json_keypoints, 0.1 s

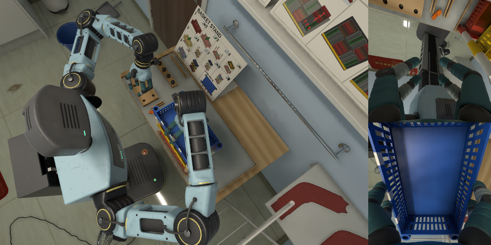R 388 -54 363, 0 0 -100, 98 17 0, 112, tips 19 -76 124, 19 76 125, -19 76 125, -19 -76 125. L 276 202 289, -35 -17 -92, 43 -90 1, 32, tips 19 24 131, 19 -24 131, -19 -24 131, -19 24 131. Base. Camera 271 -231 1066, 16 27 -95, 92 -39 4
{"right": {"points": [388.8, -54.4, 482.7, 323.5, -65.6, 362.9, 453.2, -42.6, 362.5], "thumb": [18.6, -75.7, 124.3], "index": [18.6, 76.1, 124.6], "middle": [-18.6, 76.2, 124.7], "ring": [-18.6, -76.0, 124.6]}, "left": {"points": [317.3, 222.1, 399.4, 286.9, 178.0, 288.9, 264.7, 225.0, 288.5], "thumb": [18.8, 23.9, 131.0], "index": [18.6, -24.4, 131.2], "middle": [-18.6, -23.5, 131.0], "ring": [-18.6, 23.7, 130.9]}, "base": [0.0, 0.0, 0.000]}

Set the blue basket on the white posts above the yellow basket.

{"right": {"points": [389.2, -53.9, 480.3, 323.9, -65.0, 360.5, 453.6, -42.1, 360.1], "thumb": [18.6, -49.0, 132.3], "index": [18.6, 33.0, 133.6], "middle": [-18.6, 34.7, 134.1], "ring": [-18.6, -36.2, 133.6]}, "left": {"points": [317.3, 222.0, 399.4, 286.9, 178.0, 288.9, 264.8, 224.8, 288.5], "thumb": [18.8, 23.8, 131.0], "index": [18.6, -24.1, 131.1], "middle": [-18.6, -23.1, 131.0], "ring": [-18.6, 23.9, 130.6]}, "base": [-0.1, 0.0, 0.000]}
